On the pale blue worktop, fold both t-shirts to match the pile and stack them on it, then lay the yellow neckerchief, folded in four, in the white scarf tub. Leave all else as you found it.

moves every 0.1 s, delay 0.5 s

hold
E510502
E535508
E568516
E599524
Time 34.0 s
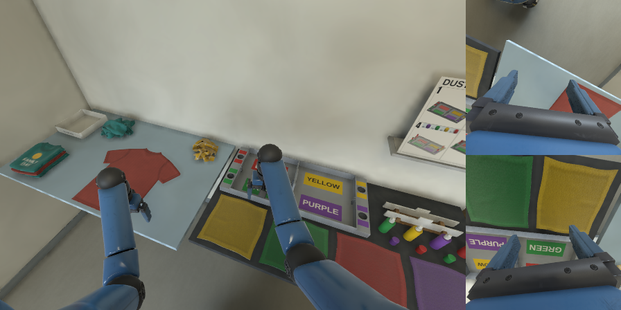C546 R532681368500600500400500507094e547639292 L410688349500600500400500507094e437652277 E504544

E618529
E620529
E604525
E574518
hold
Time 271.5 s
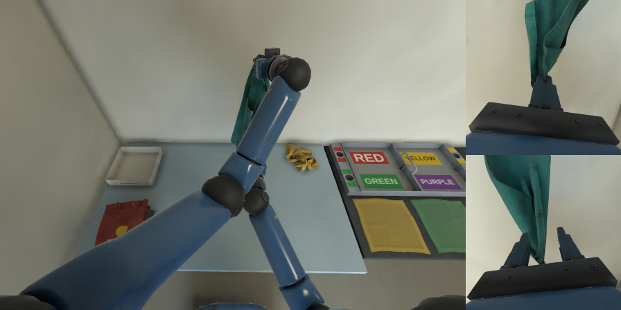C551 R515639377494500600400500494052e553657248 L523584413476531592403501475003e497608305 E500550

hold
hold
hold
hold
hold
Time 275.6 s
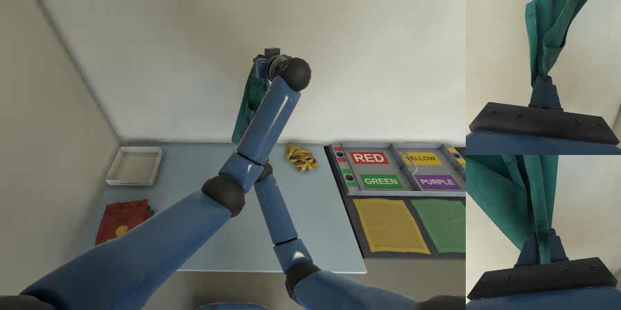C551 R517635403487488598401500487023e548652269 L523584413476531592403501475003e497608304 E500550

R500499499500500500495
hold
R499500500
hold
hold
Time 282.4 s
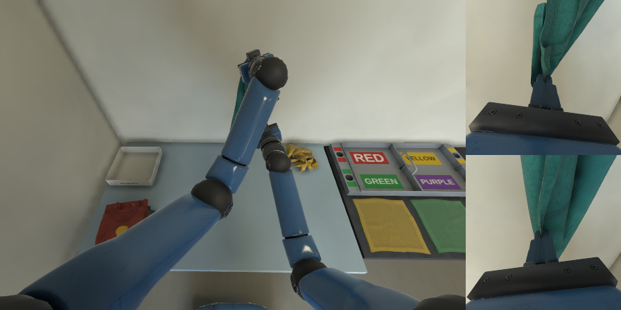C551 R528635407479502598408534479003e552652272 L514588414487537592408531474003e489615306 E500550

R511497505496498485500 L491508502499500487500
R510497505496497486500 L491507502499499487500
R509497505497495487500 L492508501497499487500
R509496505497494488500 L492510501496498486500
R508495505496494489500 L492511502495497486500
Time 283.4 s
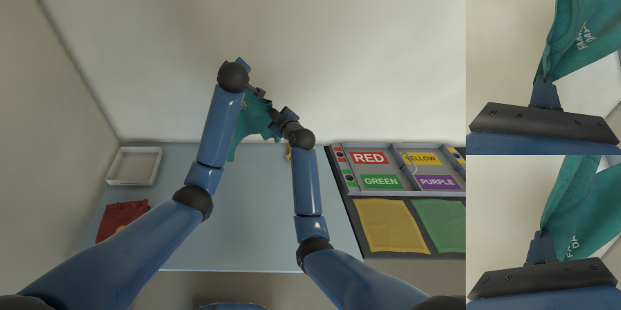C551 R540632412474527593440571463003e556647283 L504597416504545589435569468003e478621306 E500550

R506491505496494490500 L494514502494497486500
R506491505496494490500 L494515502494497486500
R506490505497493489500 L495515503494497486500
R506490505497493489500 L496515503494497486500
R505490505496494489500 L496515503494498486500
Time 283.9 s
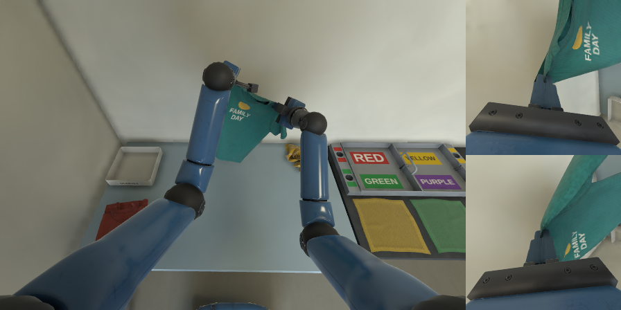C551 R544629415470539587461578452003e558642291 L500604418513553584457579456003e473622308 E500550

R504489505496495490500 L496515503495498487500
R503490504497495491500 L497513503496497488500
R503492503498496493500 L498510502496498490500
R502494502498497495500 L498508501497499493500
R501496501499498497500 L499504500498499496500
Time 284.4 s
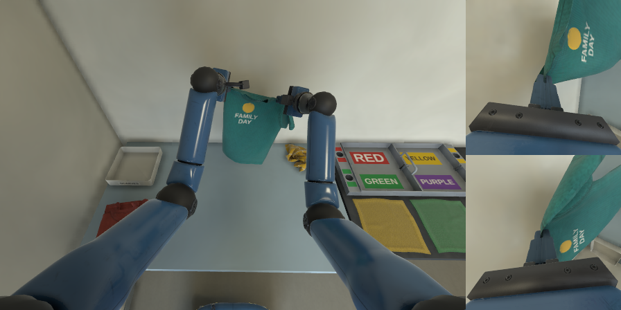C551 R547624418468551580484580443003e561634301 L497613419523558578482582445003e467623309 E500550

hold
L501500499
hold
hold
hold
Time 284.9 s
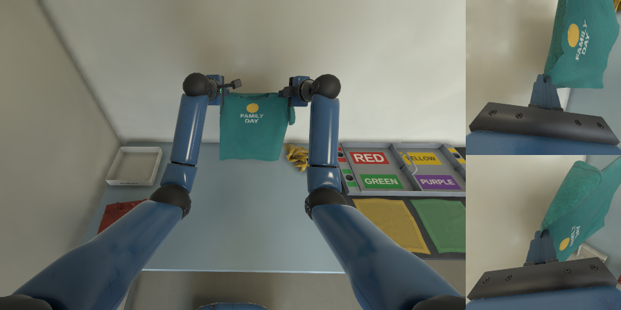C551 R549619420470559575500578438003e562626308 L496619421531559575500579438003e463624309 E500550

hold
hold
hold
hold
hold
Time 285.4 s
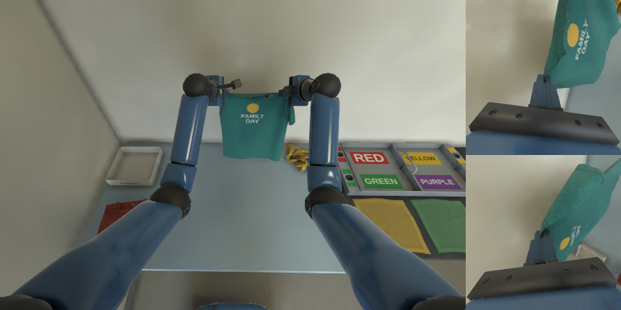C551 R549619420470559575500579438003e562626308 L496619421531559575500579438003e463624309 E500550

hold
hold
hold
hold
hold
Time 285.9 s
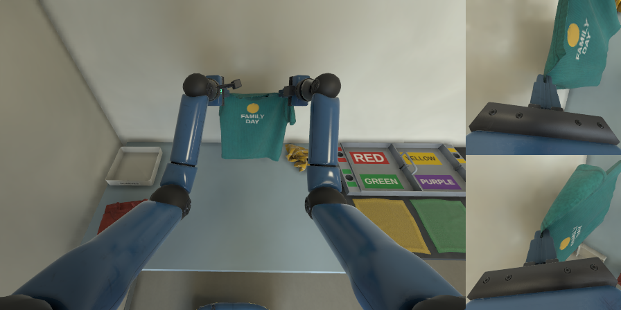C551 R549619420470559575500579438003e562626308 L496619421531559575500579438003e463624309 E500550

hold
hold
R501505506499500500500 L499505506
R501512513498500500500 L499512513499500500500
R501520519497500500500 L499519519497500500500
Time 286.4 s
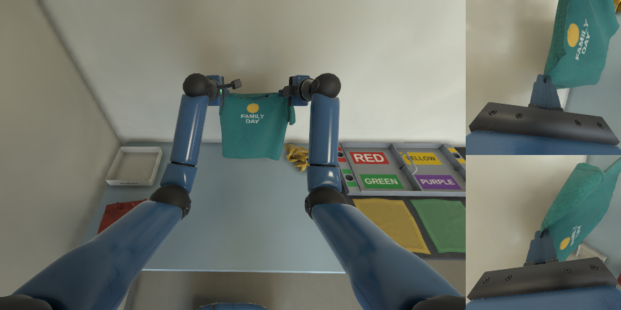C551 R549619420470559575500579438003e562626308 L496619421531559575500579438003e463624309 E500550

R501526522497500500500 L499525522496500500500
R501531517497500500500 L499531518496500500500
R501534509496500500500 L499534509497500500500
R501534499 L499534499498500500500
R501533490498500499500 L499533490498500500500
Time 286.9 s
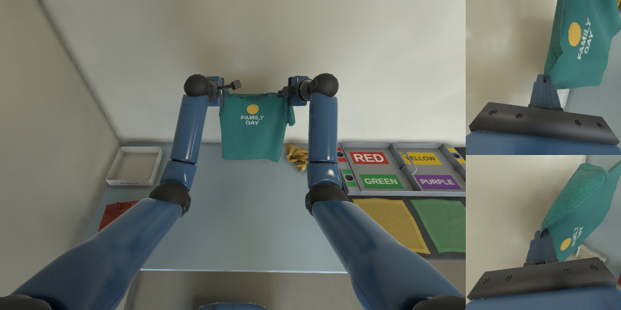C551 R549624426470561573500577436003e562623311 L496624426531560574500577437003e463621311 E500550

R500532483 L500532483498500500500
R500530479499500500500 L500530479
R500528476498501500500 L500528476499500500500
R500524474 L500525474498500500500
R500520474499500500500 L500521475
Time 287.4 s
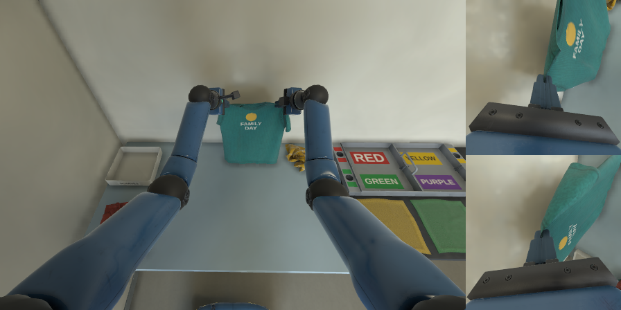C551 R550643429469565569500573431003e562624310 L496643429531565570500573432003e463621311 E500550

R500516476 L500516477499500500500
R500511482499500500500 L500511481
R500508488 L500507487
R500504494 L500504494
hold
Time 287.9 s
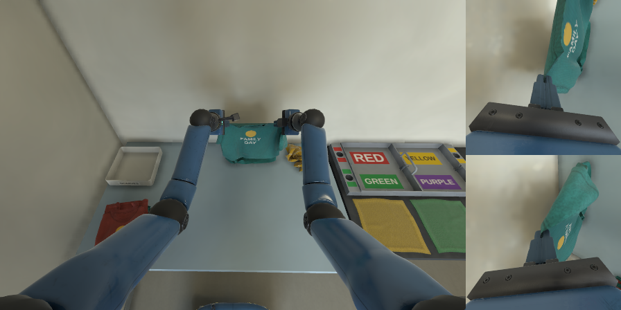C551 R550658416470567568500571430003e561636298 L496658417531566568500572430003e461634300 E500550

R500500500
hold
hold
B495500500
B483500500
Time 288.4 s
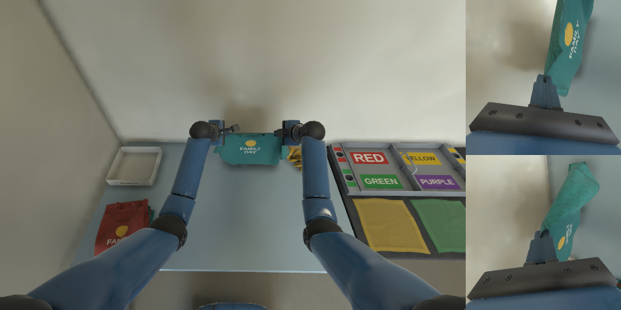C551 R550662410470568567500571429003e561640293 L496662411531567568500571430003e461638295 E500550

B468500500
B457500500
B453500500
B458500500
B471500500
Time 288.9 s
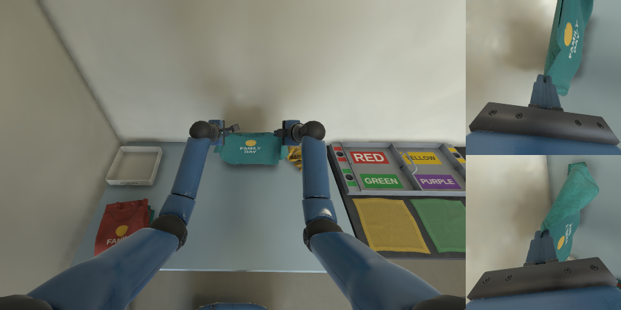C551 R550663409470568567500570429003e561640291 L496663410531567567500571429003e461638292 E500550

B489500500
hold
hold
hold
hold
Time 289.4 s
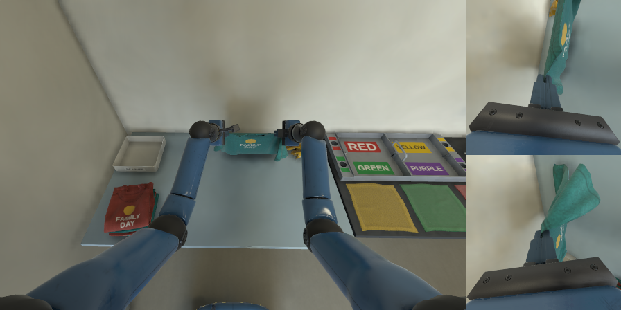C550 R549660412470567568500571430003e561641298 L496660413531566568500572430003e461639299 E500550

hold
hold
hold
hold
hold
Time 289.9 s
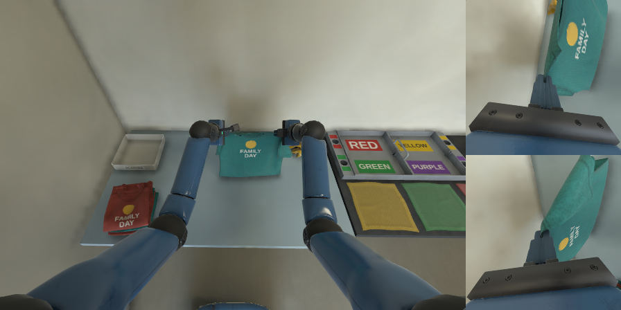C552 R549663409470568567500570428003e561640290 L496663410531567567500570429003e461638292 E500550

B500500500
hold
hold
hold
hold
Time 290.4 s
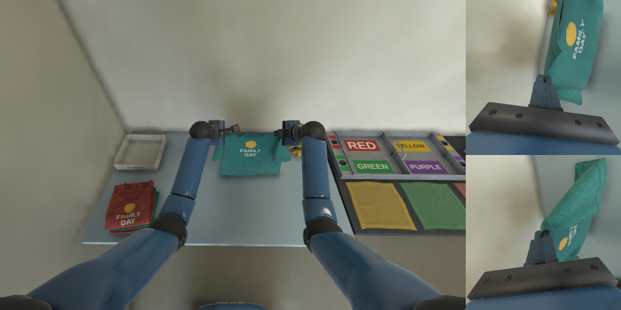C551 R550662410470568567500570429003e561640293 L496662411531567567500571430003e461638294 E500550

hold
hold
hold
hold
hold
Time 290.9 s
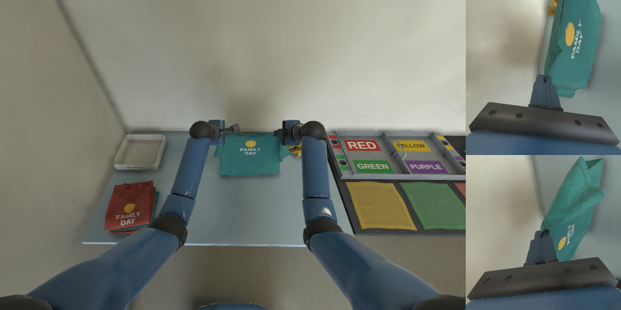C551 R549661411470568567500571429003e561640294 L496661411531567568500571430003e461638296 E500550

hold
hold
hold
hold
hold
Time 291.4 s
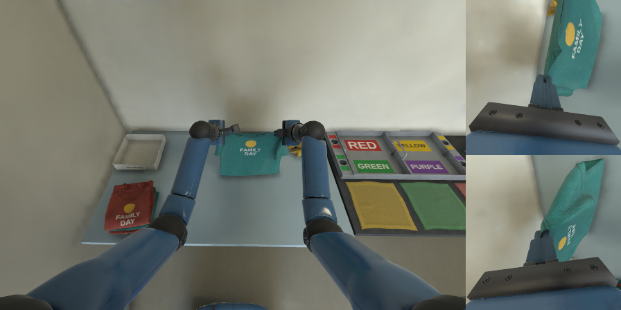C551 R549662410470568567500570429003e561640293 L496662411531567567500571430003e461638295 E500550

hold
hold
hold
hold
hold
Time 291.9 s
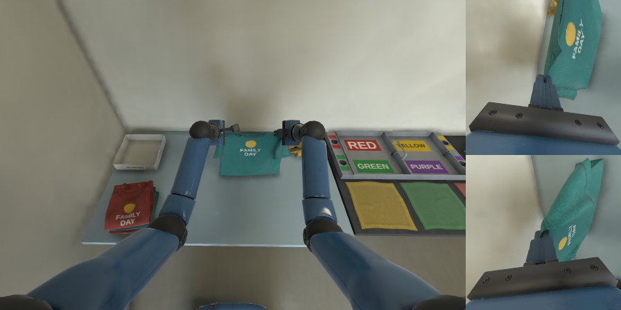C551 R549662410470568567500570429003e561640293 L496662411531567567500571430003e461638294 E500550

hold
hold
hold
hold
hold
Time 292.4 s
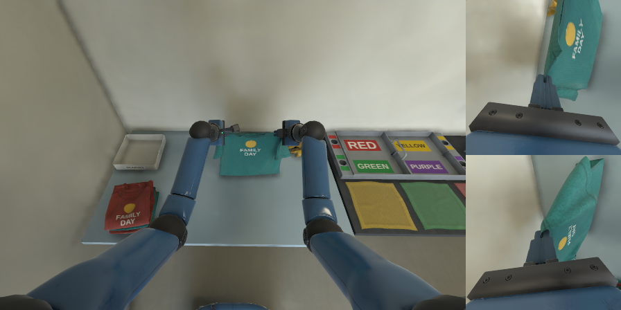C551 R549662410470568567500570429003e561640293 L496662411531567567500571430003e461638295 E500550

hold
hold
hold
R500500498 L500500498
R500504493501498497500 L500504493501501503500
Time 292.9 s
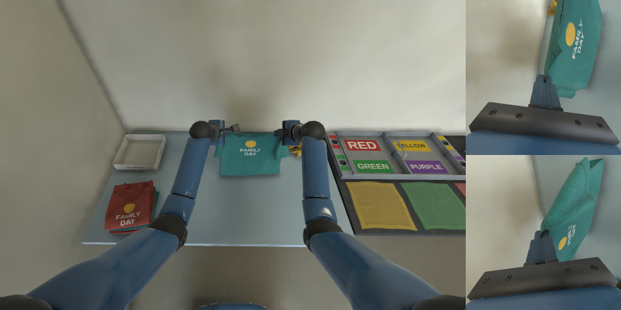C551 R549662410470568567500570429003e561640293 L496662411531567567500571430003e461638295 E500550

R499509486503497494500 L500509486503503506500
R499514479504495492500 L499513478504505509500
R499517473505494490500 L499517472504506511500
R499518471505494488500 L499519470505506512500
R498519471505494488500 L499518470505506512500
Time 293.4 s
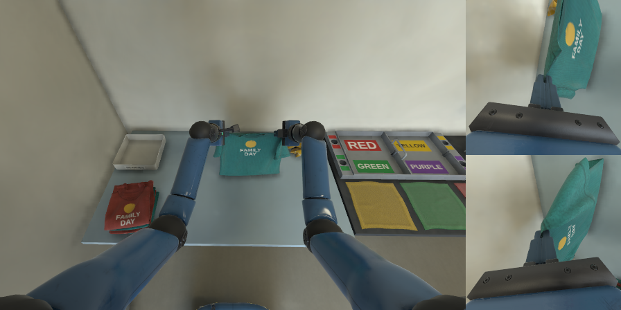C551 R550663409471568567502571429003e561641292 L496663410531567567498571430003e461639293 E500550

R499519472505493488500 L499518471505506512500
R499518472505493489500 L500519471505506511500
R500518471504494489500 L500518471504506511500
R500518470504495489500 L500518470504505511500
R499517470504495489500 L500517470504505511500
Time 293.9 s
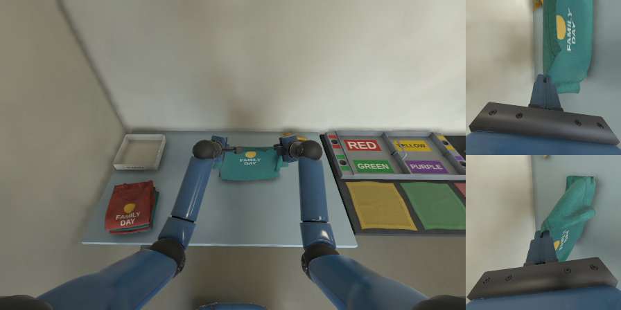C551 R549672395477567570523574437003e558650276 L495672395524567570476574438003e460648279 E500550

R499517470503495489500 L500517469503505511500
R500517470503495489500 L499517470503505511500
R500517470503495490500 L500517471503505511500
R500515473502496491500 L500515473502504510500
R500512477502496491500 L500512477502503508500
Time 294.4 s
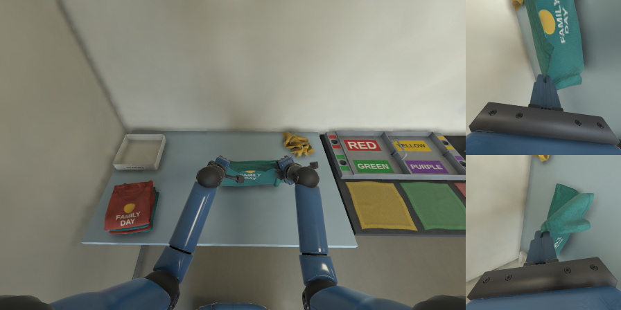C551 R549682379483565574546571447003e557656257 L495682379518565573454571448003e457655261 E500550

R500510482502497493500 L500509482502503506500
R501507488501498496500 L500507488501502504500
R500503494 L500503494500501502500
hold
hold
